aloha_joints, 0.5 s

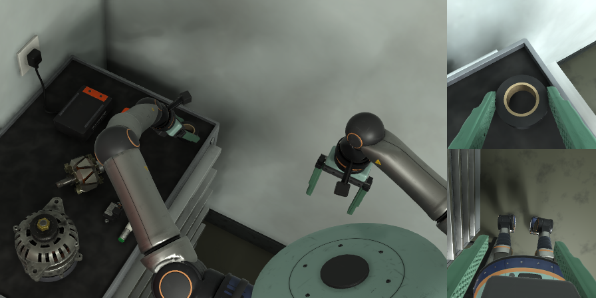R joints 139 1 -98 73 -42 98 -108, 344 45 346, 0 0 -100, 0 -100 0, 80. L joints -54 126 8 74 -1 27 -73, 563 470 45, 57 -24 -79, -42 -91 -3, 61. Torso joints 343. Camera -424 66 1418, 57 17 -80, 44 -89 12
[-0.945, 2.205, 0.148, 1.286, -0.009, 0.479, -1.279, 0.76, 2.418, 0.021, -1.705, 1.282, -0.728, 1.714, -1.877, 1.00, 0.343]

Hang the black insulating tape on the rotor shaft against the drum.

[-0.803, 2.564, -0.073, 1.218, -0.428, 0.868, -0.678, 0.63, 2.418, 0.021, -1.705, 1.282, -0.728, 1.714, -1.877, 1.00, 0.343]
